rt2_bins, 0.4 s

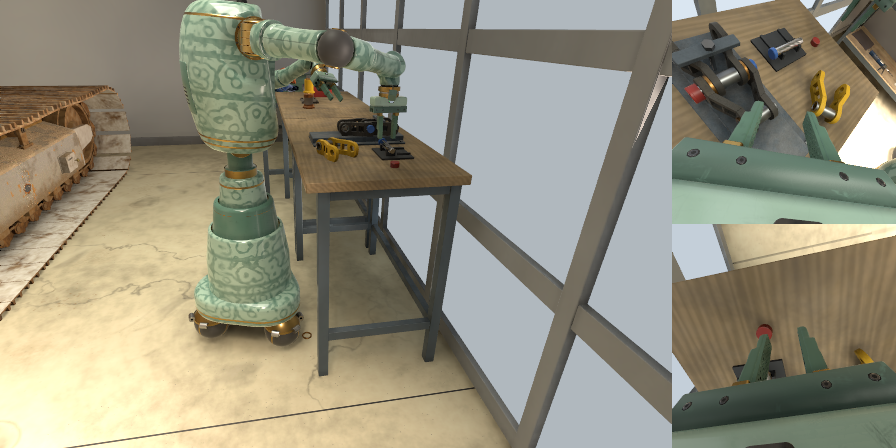R 428 -388 971, -1 -5 -100, -99 15 1, 35. L 416 42 1029, 25 -73 -63, -88 -45 17, 51. Base. Camera -217 -1544 1281, 34 83 -44, 93 -37 2

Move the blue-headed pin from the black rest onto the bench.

0 164 188 121 114 130 125 174 116 105 160 117 178 175 136 128 128 128
